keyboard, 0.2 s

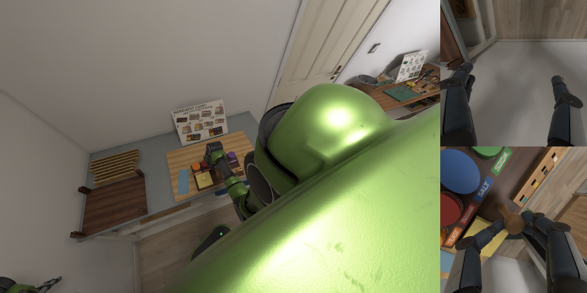R -19 895 438, 32 94 -15, 86 -35 -38, 26, tips 0 -23 145, 12 20 146, -12 21 146. L -638 787 -179, -14 99 2, 25 6 -97, 126, tips 0 75 145, 12 -74 147, -12 -74 147. Base. Head -45 55. Camera 1030, 0 82 57, 100 0 0

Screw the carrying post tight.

R> d1 e15 x14
